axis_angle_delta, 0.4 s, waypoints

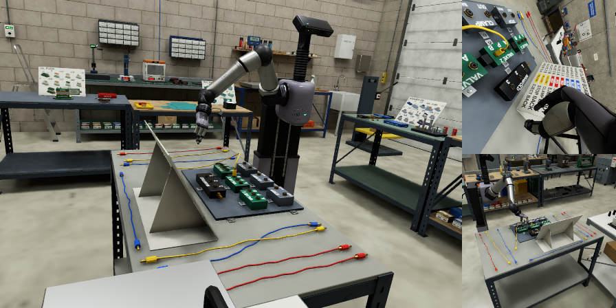R 332 -554 167, -1 -28 -96, 100 -5 0, 12, tips 13 22 104, 13 56 105, 6 37 62, -8 34 55. Base. Camera 1603 -760 503, -92 26 -29, 24 97 8

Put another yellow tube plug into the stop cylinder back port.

position: -9.5 -9.5 -1.5; rotation: -0.91 0.13 -0.38 24.2; gripper: 1.2; thumb: 0.0 0.0 0.0; index: -0.1 0.1 0.1; middle: 0.0 0.0 0.0; ring: 0.0 0.0 0.0
